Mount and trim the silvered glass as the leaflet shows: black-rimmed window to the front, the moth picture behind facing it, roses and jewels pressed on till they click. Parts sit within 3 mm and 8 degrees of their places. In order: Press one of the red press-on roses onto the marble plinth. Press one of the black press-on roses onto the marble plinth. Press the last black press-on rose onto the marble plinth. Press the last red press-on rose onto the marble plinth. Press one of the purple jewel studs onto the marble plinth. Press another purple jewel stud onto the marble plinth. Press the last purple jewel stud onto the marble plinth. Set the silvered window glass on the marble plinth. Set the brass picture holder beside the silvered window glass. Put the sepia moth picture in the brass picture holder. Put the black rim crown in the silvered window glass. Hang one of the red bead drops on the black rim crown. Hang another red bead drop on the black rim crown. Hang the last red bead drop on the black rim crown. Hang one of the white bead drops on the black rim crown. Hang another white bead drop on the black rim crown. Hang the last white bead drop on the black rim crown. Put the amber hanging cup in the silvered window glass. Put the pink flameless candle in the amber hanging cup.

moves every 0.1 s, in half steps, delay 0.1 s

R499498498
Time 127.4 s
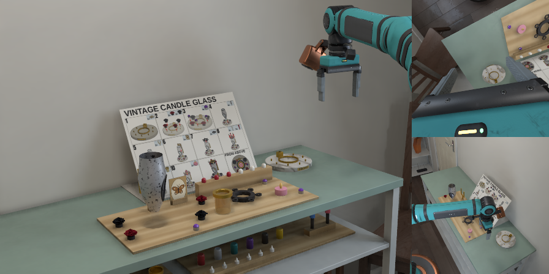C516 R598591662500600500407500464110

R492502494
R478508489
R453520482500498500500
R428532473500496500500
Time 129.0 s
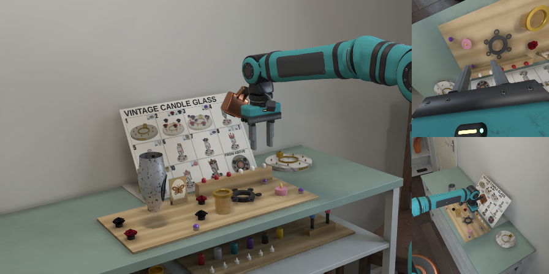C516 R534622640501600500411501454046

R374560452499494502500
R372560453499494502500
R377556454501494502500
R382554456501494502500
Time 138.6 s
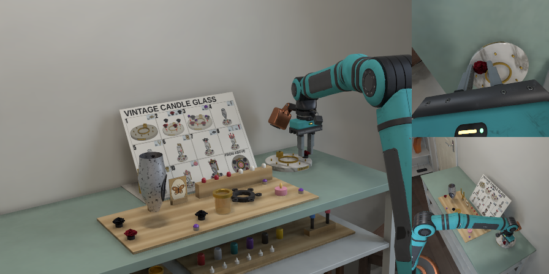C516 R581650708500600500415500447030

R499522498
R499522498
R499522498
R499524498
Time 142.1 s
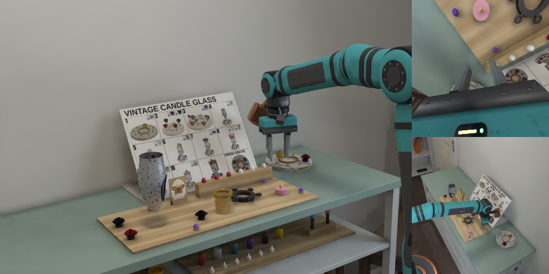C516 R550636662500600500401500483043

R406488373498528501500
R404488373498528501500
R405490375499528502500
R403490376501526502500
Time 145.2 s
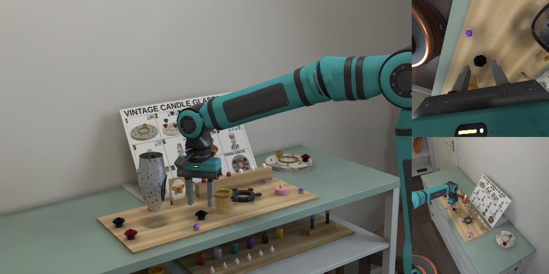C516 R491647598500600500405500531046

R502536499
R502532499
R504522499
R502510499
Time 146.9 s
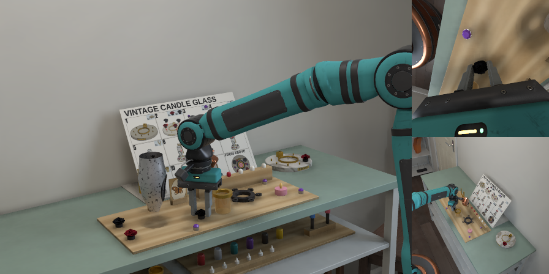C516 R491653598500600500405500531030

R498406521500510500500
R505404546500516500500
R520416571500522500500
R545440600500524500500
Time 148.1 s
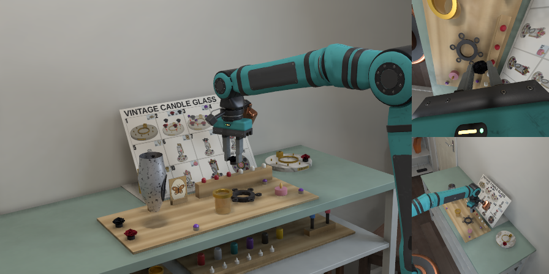C516 R518631645500600499418500557030

R595506623502512499500
R595506623502510499500
R593508625502510499500
R593510625502510499500
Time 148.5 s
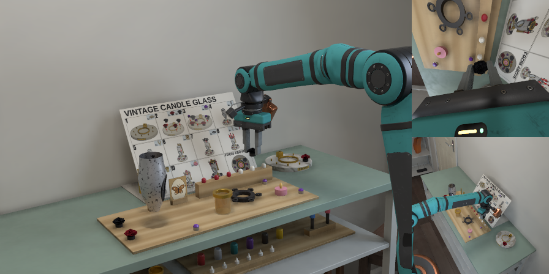C516 R534632667500600499422500563030

R593512623501510498500
R591514624501510498500
R589518625501510498500
R588520627502510499500
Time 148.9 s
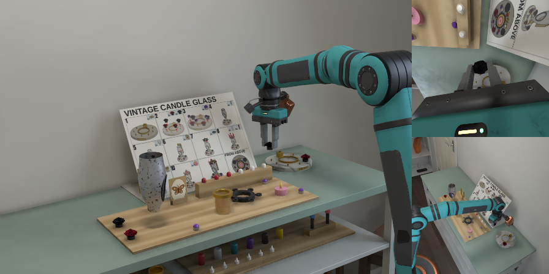C516 R550635690500600499427500568030

R585524626502510499500
R580528623502510499500
R574532616502508499500
R563532599500506500500
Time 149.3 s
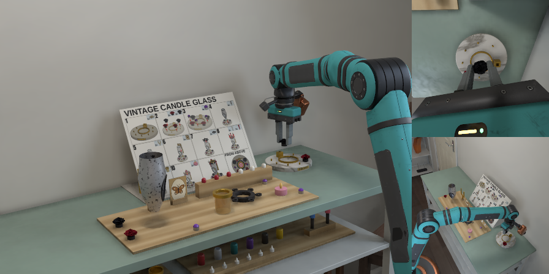C516 R564639712500600500431500572030

R549532578500504500500
R533530551502504499500
R519524530
R508512512
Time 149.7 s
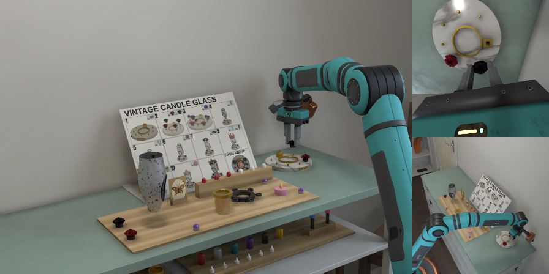C516 R573645725500600499433500574030

hold
R500500500
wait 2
R499498498
hold
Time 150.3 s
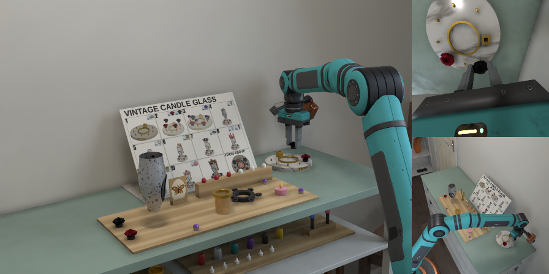C516 R573647727500600500433500575030

R497498497
hold
hold
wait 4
R499512498
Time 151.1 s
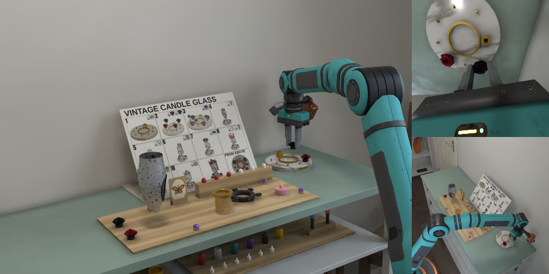C516 R573647726500600500433500575030

R499524498
R499532498
R499528496
R499522496
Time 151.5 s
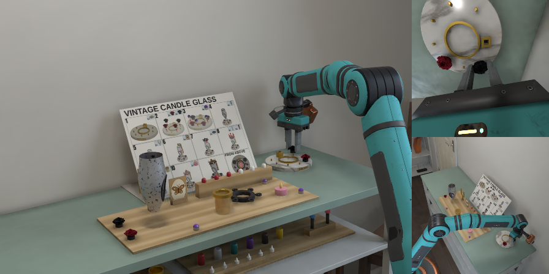C516 R573651726500600500433500575030

R499520498
R499526498
R499520498
R499522498
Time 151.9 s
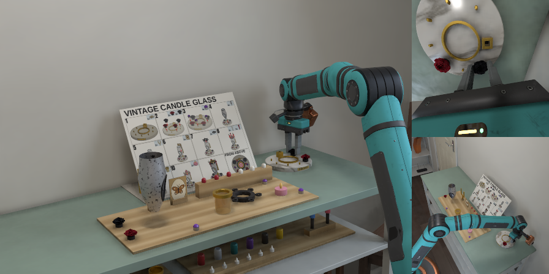C516 R573653726499600501433499575030

hold
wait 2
R499512498
R498504499
R498498499
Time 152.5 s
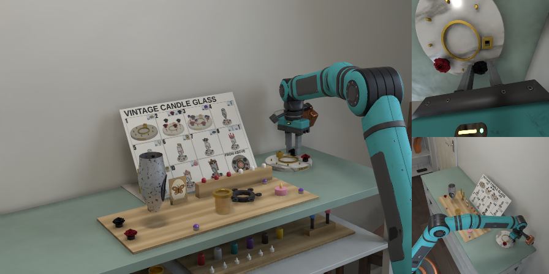C516 R573653726500600500433500575030

R498494499
hold
hold
R499492496
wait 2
R499496496
R499496496500500500510
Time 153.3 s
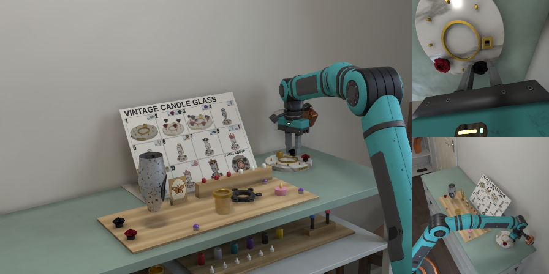C516 R573653726500600500433500575030

hold
hold
R499498498
hold
hold
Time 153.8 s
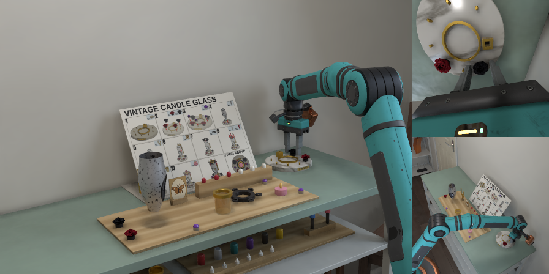C516 R573653726500600500433500574040

hold
R499480498
R499460496
R489442484500496500500
R478434467500492500500
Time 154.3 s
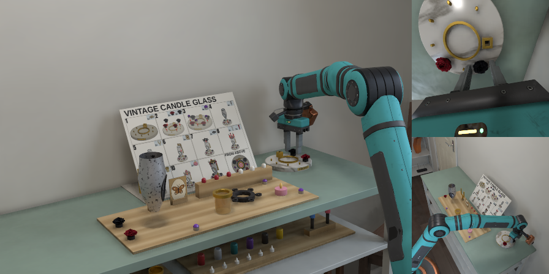C516 R573651726500600500433500575040

R457430437500486500500
R438428412500480500500
R422430391500474500500
R416436385500470500500
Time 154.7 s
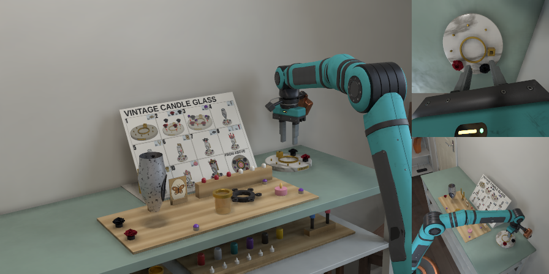C516 R567640717500600500428500569040

R411442384500468500500
R409444382500468500503
R405448383500468500500
R403452384498468501500
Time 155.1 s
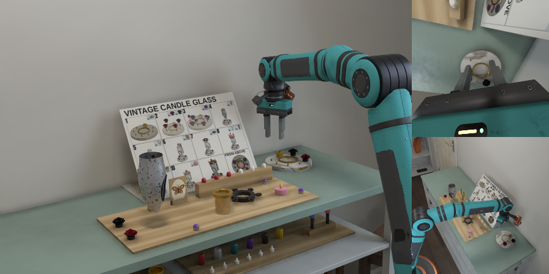C516 R551629697500600501416500554041

R400454387498466501500
R396458388498464501500
R392460389498464501500
R391462392498464501500
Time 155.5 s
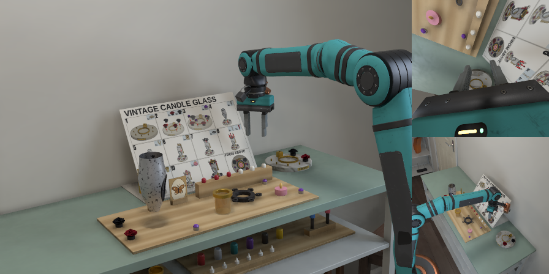C516 R534621677501600500407501536043

R387466395499464502503
R386470397501462502500
R384472398501462502500
R380474399498462501500
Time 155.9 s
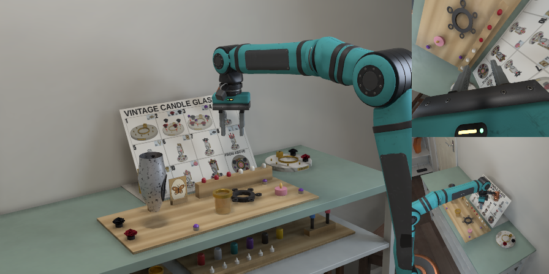C516 R514615658501600500401501514046

R377478402498460501500
R375480404498460501500
R376484406499460502500
R376486406499458502500
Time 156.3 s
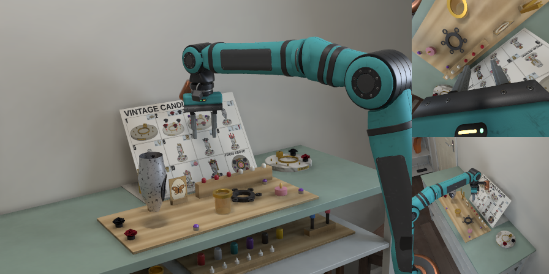C516 R492612641501600500401501490046

R374492407499458502500
R372496407498456501500
R374504407498456501500
R374512407499454502500
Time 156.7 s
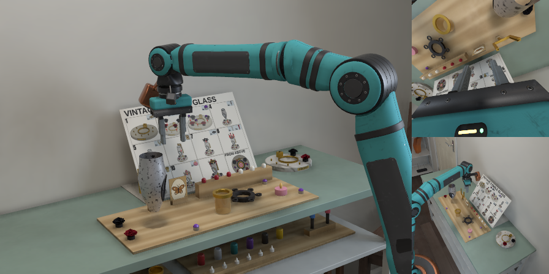C516 R470610624501600500407501465046

R378524406499452502500
R384540406499450502500
R399564406500450500500
R416586409500450500500
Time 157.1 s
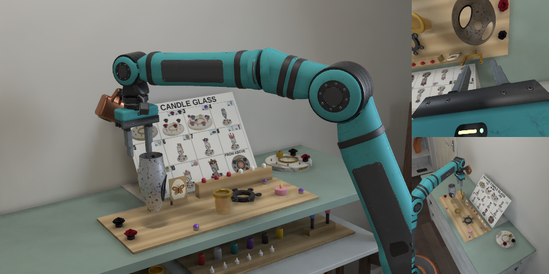C516 R448614608501600500421501439046

R441604417499452502500
R463614427499458502500
R482606443499466502500
R492592457498476501500
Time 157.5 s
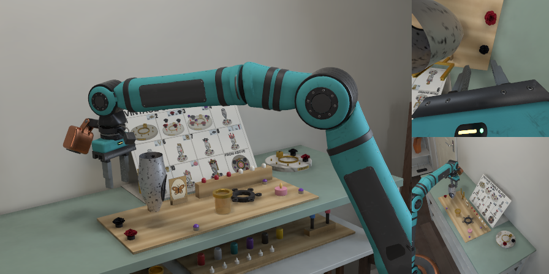C516 R436631593501600500442501419046

R499568475498484501500
R500544485
R502522493501496502500
hold
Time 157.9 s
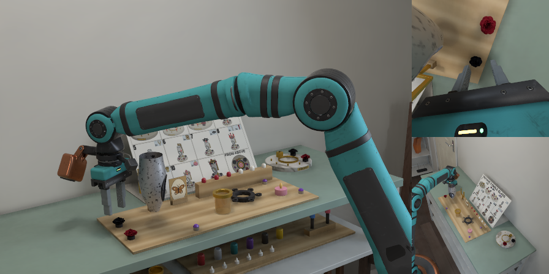C516 R435645587501600500452500412046

hold
hold
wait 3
R504496501
hold
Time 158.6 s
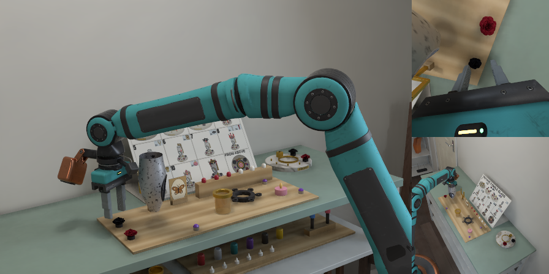C516 R435646587500600500453500412046

hold
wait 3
R503496497
hold
hold
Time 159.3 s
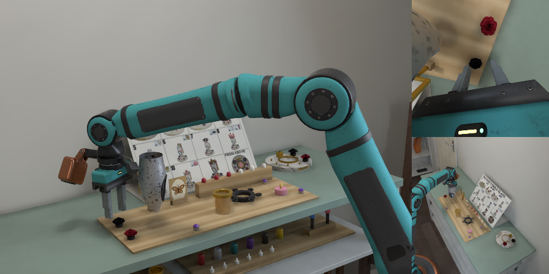C516 R435646587500600500453500412046

R502496499
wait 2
R503496503500506500500
R505496509500514500500
R504496515500520500500
R505496517500524500500
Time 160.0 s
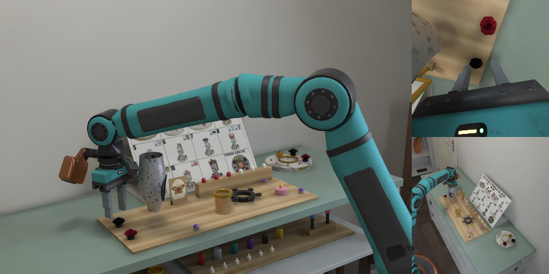C516 R435646588500600500450500414046

R504496513500520500500
R503496510500516500500
hold
R502498501
